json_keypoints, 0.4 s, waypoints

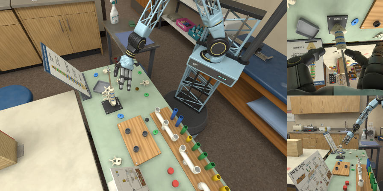R 632 -397 229, 52 -13 -84, 43 90 12, 58, tips 0 -42 166, 30 123 159, 0 39 168, -30 125 157. Base. Camera 1106 129 934, -53 -34 -78, -62 78 8
{"arm": {"points": [570.0, -381.0, 330.8, 615.7, -431.5, 224.7, 648.9, -362.0, 234.3], "thumb": [0.0, -41.8, 166.2], "index": [30.3, 122.7, 158.8], "middle": [0.0, 39.1, 168.1], "ring": [-30.3, 124.6, 156.7]}, "base": [0.0, 0.0, 0.000]}

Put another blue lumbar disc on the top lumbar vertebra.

{"arm": {"points": [528.1, -461.1, 323.6, 539.9, -501.2, 204.9, 582.8, -439.1, 212.4], "thumb": [0.0, -41.1, 164.3], "index": [30.3, 122.6, 158.5], "middle": [0.0, 38.4, 165.9], "ring": [-30.3, 124.6, 156.6]}}
